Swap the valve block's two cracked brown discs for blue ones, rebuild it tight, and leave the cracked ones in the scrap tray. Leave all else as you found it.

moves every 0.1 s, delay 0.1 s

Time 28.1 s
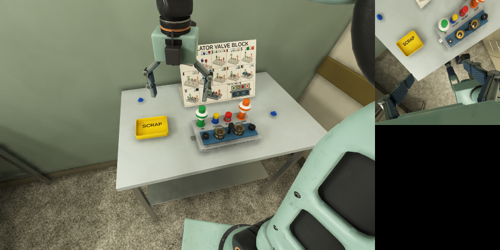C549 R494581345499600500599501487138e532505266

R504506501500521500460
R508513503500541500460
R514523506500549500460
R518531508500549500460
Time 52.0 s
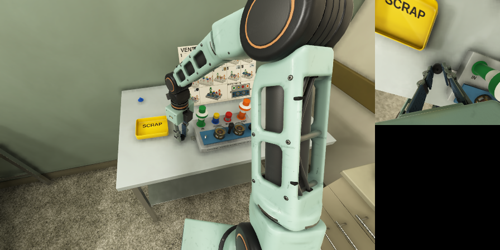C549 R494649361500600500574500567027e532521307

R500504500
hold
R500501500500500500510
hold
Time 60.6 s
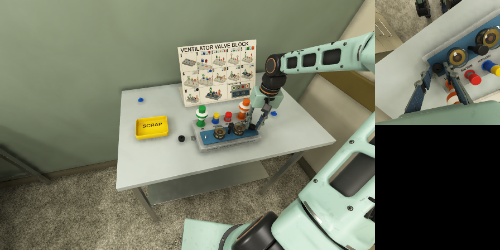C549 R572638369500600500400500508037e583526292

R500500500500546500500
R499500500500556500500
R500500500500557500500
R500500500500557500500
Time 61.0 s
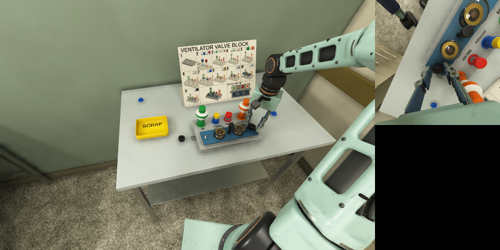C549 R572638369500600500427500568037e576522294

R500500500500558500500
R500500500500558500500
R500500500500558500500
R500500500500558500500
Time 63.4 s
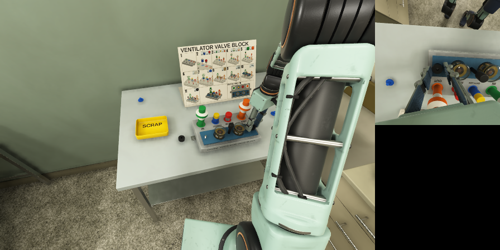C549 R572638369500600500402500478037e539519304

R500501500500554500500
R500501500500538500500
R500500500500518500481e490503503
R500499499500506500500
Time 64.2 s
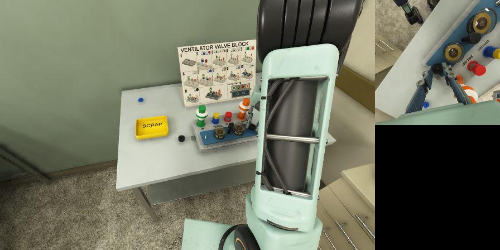C549 R572638369499600500406499535029e535520306

hold
hold
R500500500500476500500
R500500500500452500500
R500500500500443500500
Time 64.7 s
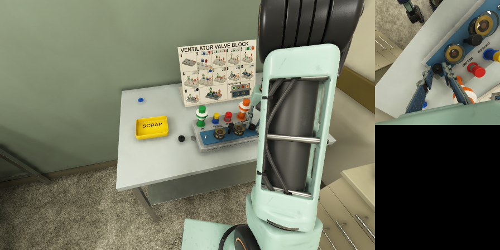C549 R572638369500600500401500512028e537520305

R500500500500442500500
R500500500500441500500
R500500500500442501500
R499500500500442501500
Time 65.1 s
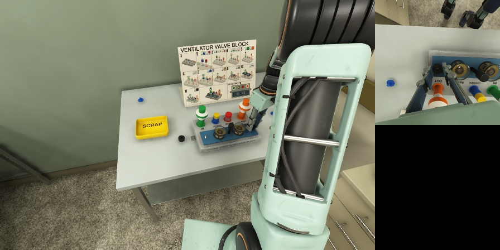C549 R572638369500600500427500432028e543518303

R499500500500442501500
R499500500500441501500
R500500499500441501500
R500500499500442501500
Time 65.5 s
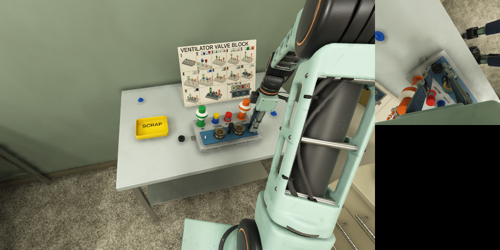C549 R572638369501600500506500400028e548518301

R500500499499443501500
R500500499499442501500
R500500499499441500500
R500500499500441500500
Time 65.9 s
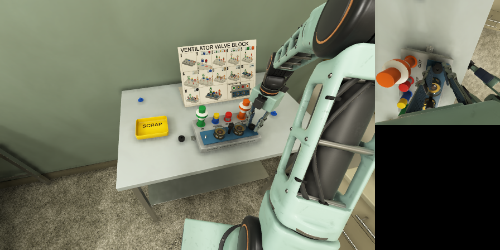C549 R572638369500600501580500440028e554517299

R500500499499442500500
R500500499499443500500
R500500499500442500500e517502496
R500501499500442500500
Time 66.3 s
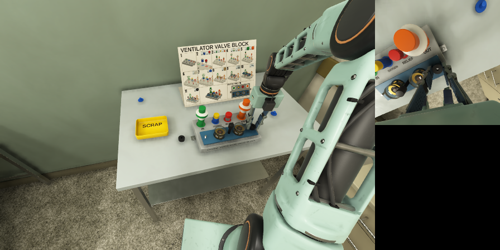C549 R572638369500600500598500522028e560518297

R500501499500442500500
R500501499500442500500
R501501500500441500500
R501501500500442500500
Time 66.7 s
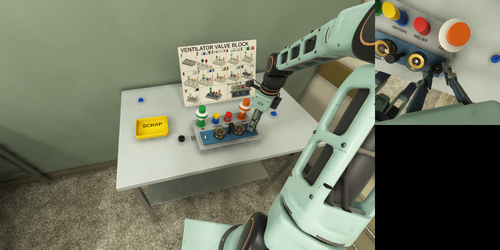C549 R572638369500600500536500593028e566519296

R501501500500442500500
R500501500500442500500
R500501500500441500500
R500501500500442500500
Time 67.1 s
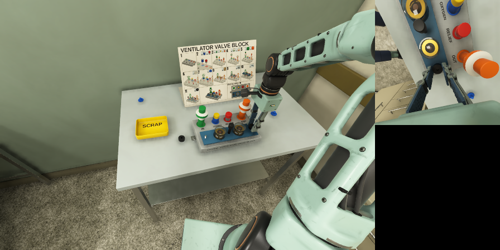C549 R572638369500600500462500592028e573521294

R500501500500442500500
R500501500500441500500
R500501500500445500500
R500501500500463500500
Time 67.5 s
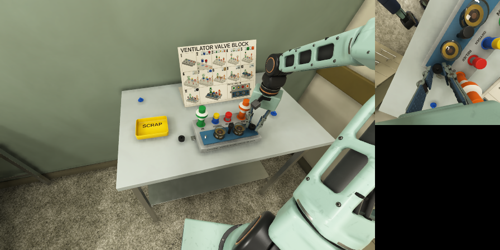C549 R572638368500600500402500521028e580524293

R500501501500482500510
R500501501500494500508
hold
hold
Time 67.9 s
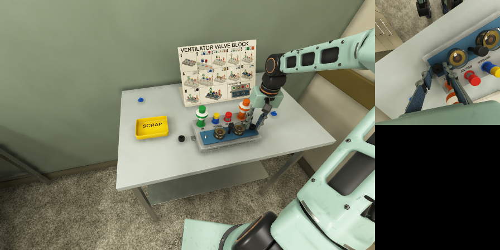C549 R572638369500600500400500505037e582525293

R500500500500504500500
R500500500500525500500
R500500500500547500500
R500499500500558500500
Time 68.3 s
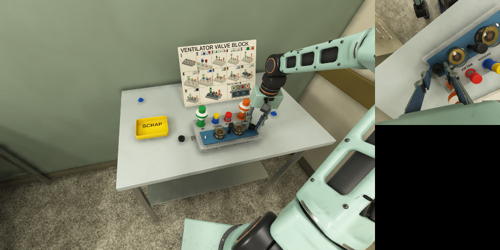C549 R572638369500600500404500529037e578523293

R500500500500560500500
R500500500500560500500
R500500500500560500500
R500500500500560500500
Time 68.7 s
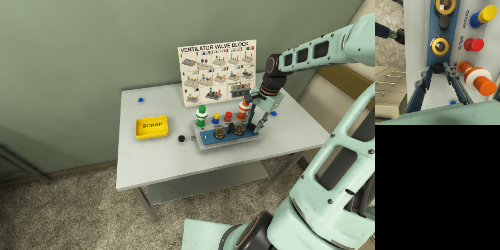C549 R572638369500600500463500593037e570520295

R500500499500559500500
R500500500500559500500
R500500500499560500500e488498504
R500500500499560500500
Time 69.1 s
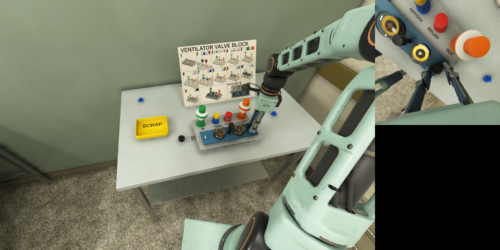C549 R572638369500600500559500581037e564519297

R501500500500560500500
R500500500500560499500
R500500499499560500500
R500500500500559500500
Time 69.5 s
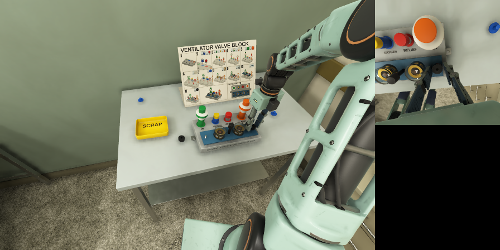C549 R572638369500600500600500504037e558518298

R500500500500559500500
R499500500500560500500
R500500500500560500500
R500500500500560499500
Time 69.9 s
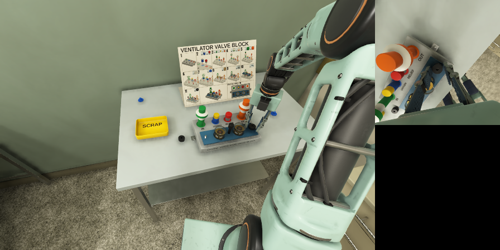C549 R572638369500600500574501432037e552518300

R500500500500559499500
R499500500500559500500
R500500500500560500500
R500500500500560500500e490502504
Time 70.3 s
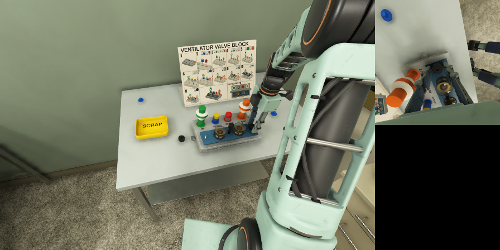C549 R572638369500600500494500400037e546518302

R500500500500560500500
R500500500500559500500
R499500500500560500500
R500501500500560499500
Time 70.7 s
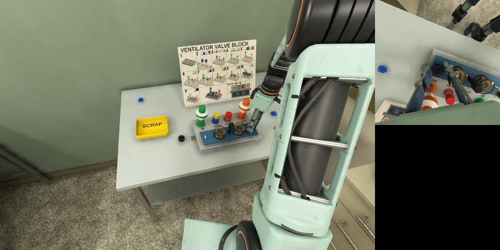C549 R572638369500600500418500442037e541519304

R500500500499558499500
R500500500500545500500
R500500500500530500481
R500500499500515500500
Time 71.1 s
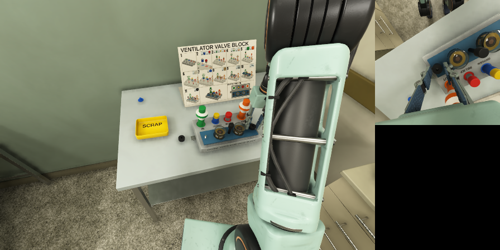C549 R572638369500600500401500513037e536520305

R500500501500505500500
hold
hold
R500500500
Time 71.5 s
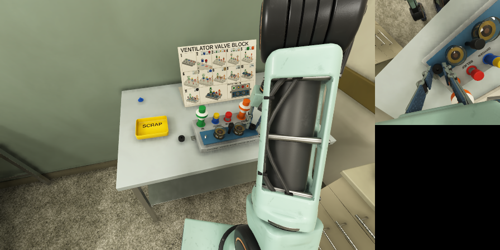C549 R572638369500600500402500522029e535520306

hold
hold
R500500500500475500500
R500500500500450500500
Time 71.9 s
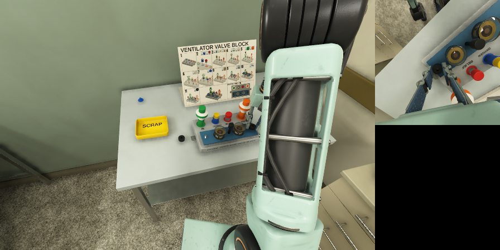C549 R572638369500600500400500508029e536520305

R500500500500441500500
R500500500500440500500
R500500500500440501500
R500500500500440501500
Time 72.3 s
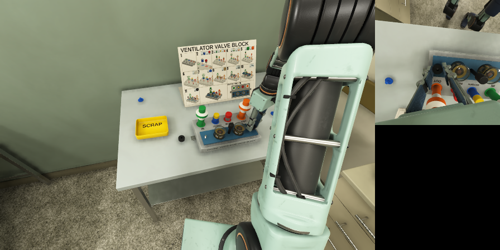C549 R573638369500600500431500427029e542518303

R499500500500441500500
R499500500500441501500
R499500499500440501500
R499500499500440501500
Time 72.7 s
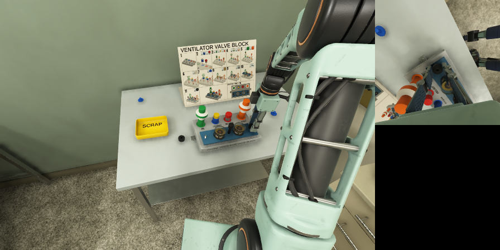C549 R572638369500600501514501401029e548518301

R499500499499441500500
R500500499499440500500
R500500499499440501500e517500496
R500500499499440501500
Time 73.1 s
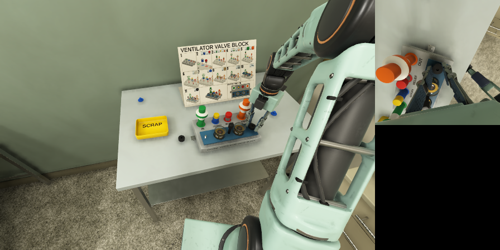C549 R573638369500600501586500449029e554517299

R500500499499441500500
R500500499500440500500
R500500499500440500500
R501500499500441500500
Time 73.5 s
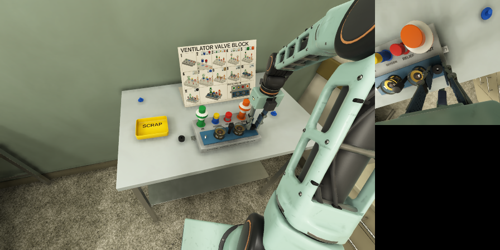C549 R572638369500600501593500536029e560518297

R501500499500441500500
R501500499500441500500
R501500499500440500500
R501500499500440500500
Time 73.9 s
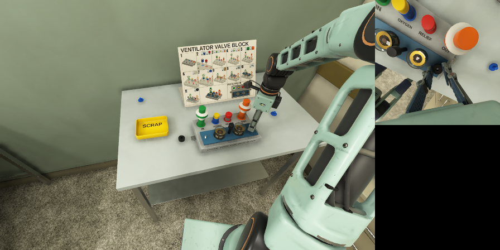C549 R572638369500600500532500595029e566519296

R501500500500440500500
R501500500500440500500
R501500500500440500500e520507495
R501500500500440500500
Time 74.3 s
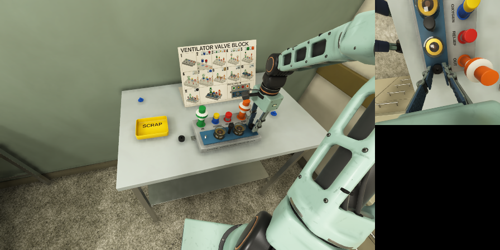C549 R572638368500600500446500584029e573521294

R501500500500440500500
R501500500501443500500
R501500500501457500500
R500500500500474500500
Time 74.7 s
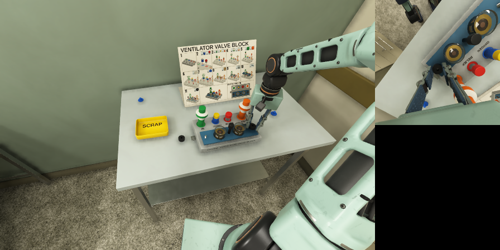C549 R572638368500600501402500520029e580524292

R500499501500487500500
R500498500500496500500
R500497500
hold
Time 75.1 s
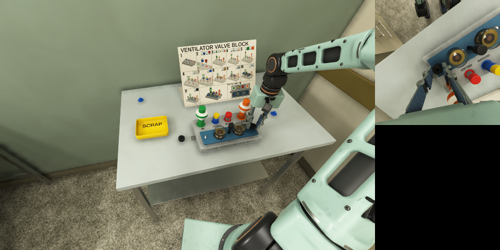C549 R572637368500600500400500509029e581524292

R500499500
hold
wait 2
R500495500500503500500
R501490500500507500500
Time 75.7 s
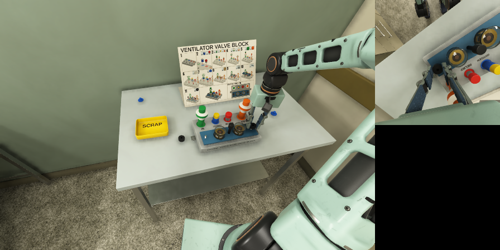C549 R572635368500600500401500512029e581524291

R507488501500518500500
R514492502500528500500
R524502504499532500500
R532512505499533500500
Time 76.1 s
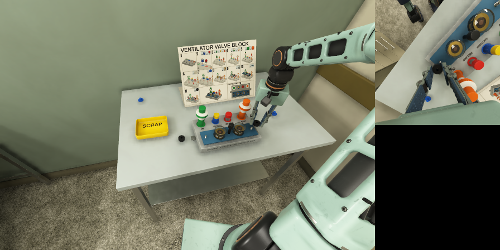C549 R579633370500600500411500545029e579523292

R533522506500533500500
R531526505501533499500
R523527504501533499500
R515524502500532500500
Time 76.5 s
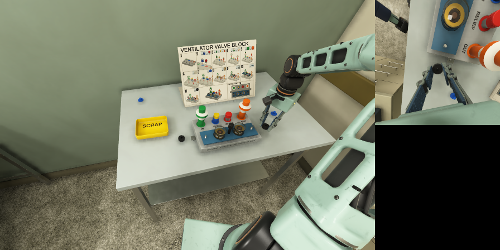C549 R592645372500600500449500586029e583528297

R506519501500527500500
R502513500500519499500
R499508500500510499500
R500504500
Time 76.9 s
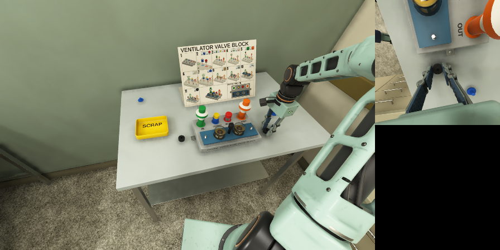C549 R593650372500600500471500596029e582530300

hold
R500501499500500500510
R500501500500500500508
R500501500
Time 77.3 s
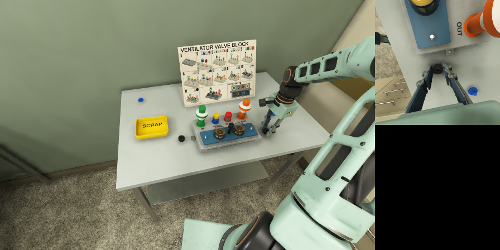C549 R593650372500600500471500596037e582530300

hold
hold
hold
R500494500500503500500
R498488500500508500500
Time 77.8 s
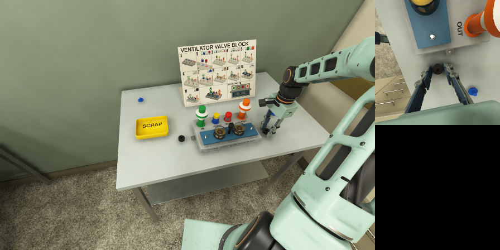C549 R593649372500600500472500596037e582530300

R492478498500518500500
R483471497500528500497
R472467495500533500500
R464468493499534500500
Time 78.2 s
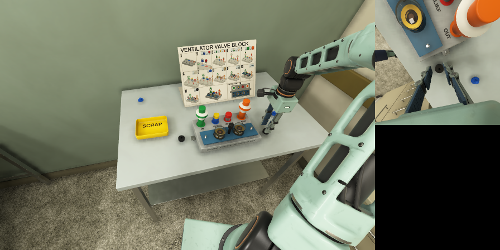C549 R586638371500600501509499600034e573522296

R461472492499533500500
R458474491500533500500
R457476492500533500500
R456478492499534501500
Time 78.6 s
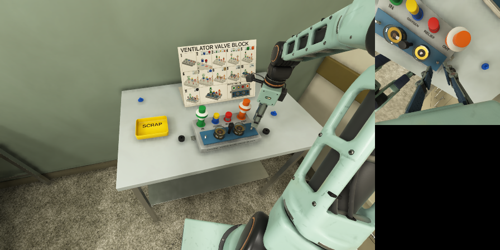C549 R568626367501600501555499583034e559514290

R456481492499534501500
R458485491500533500500
R464491493500534500500
R472499494499532501500
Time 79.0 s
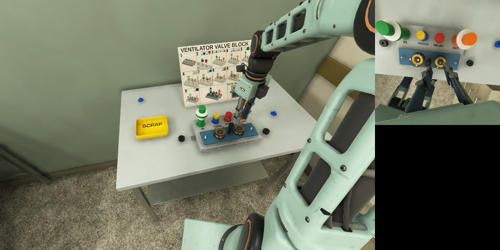C549 R549620363501600501592499540034e549510285

R485505497499524501500
R494508499500514501500
R499506500500506500500
R500502501500502500500
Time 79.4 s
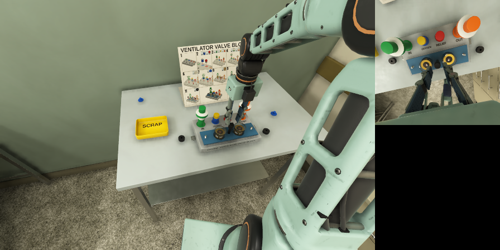C549 R546622362500600500597500522034e547510286

hold
R501500500
hold
hold
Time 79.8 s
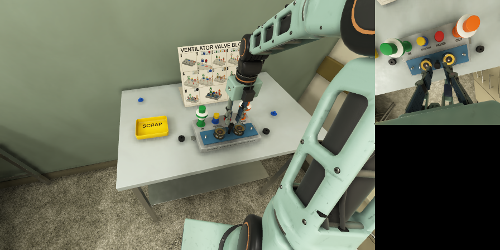C549 R546622362500600500598500522034e548510286

hold
R500506500
R500512499
R500516500
R500516500
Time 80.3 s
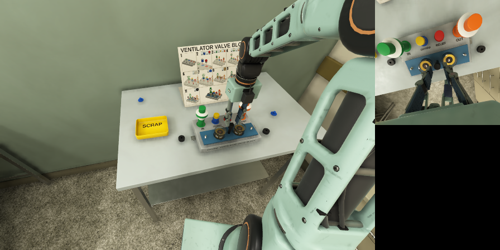C549 R546627362500600500598500522034e548511288

R499511500
R499505500
hold
hold
